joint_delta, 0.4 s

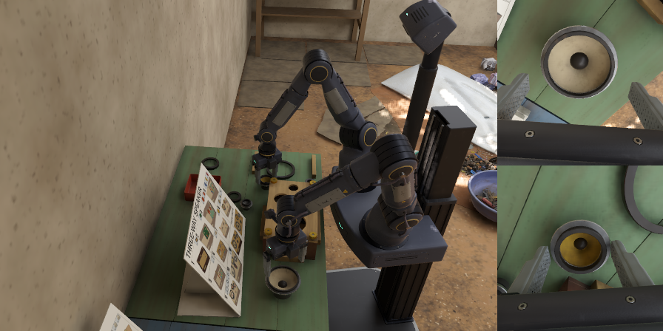R joints -28 38 -42 117 9 30 53, 398 -240 50, 0 0 -100, -92 -39 0, 67. L joints 4 22 -1 108 -26 51 -58, 426 270 130, 0 0 -100, -94 -35 0, 109. Torso joints 530. Base. Camera 655 1145 1209, -10 -78 -61, -99 13 1

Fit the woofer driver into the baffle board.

R500500500499500502500460
